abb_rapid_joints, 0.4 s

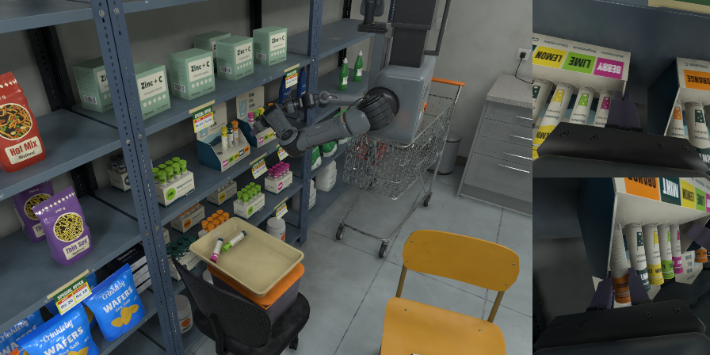R joints 25 45 -32 94 -13 -13 51, 686 -250 1069, 89 38 -26, -40 92 0, 27. L joints 57 6 -63 68 -32 -56 84, 691 -54 1010, 69 -15 -70, 21 98 0, 3. Torso joints 509. Base. Camera -208 1536 1860, 39 -76 -52, -89 -46 0
T_ROB_R: MoveAbsJ [24.8,44.7,-32.0,94.1,-13.1,-13.3,51.5], vmax, fine, tool0;
T_ROB_R: g_MoveTo 27.0;
T_ROB_L: MoveAbsJ [56.6,6.4,-63.4,68.4,-32.2,-55.9,84.0], vmax, fine, tool0;
T_ROB_L: g_MoveTo 2.5;
Set_torso [508.8];
Set_base [0.0,0.0,0.0];

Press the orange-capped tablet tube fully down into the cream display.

T_ROB_R: MoveAbsJ [24.7,44.6,-31.9,94.0,-13.2,-13.1,51.8], vmax, fine, tool0;
T_ROB_R: g_MoveTo 42.0;
T_ROB_L: MoveAbsJ [56.6,6.4,-63.3,68.4,-32.4,-55.8,84.0], vmax, fine, tool0;
T_ROB_L: g_MoveTo 0.0;
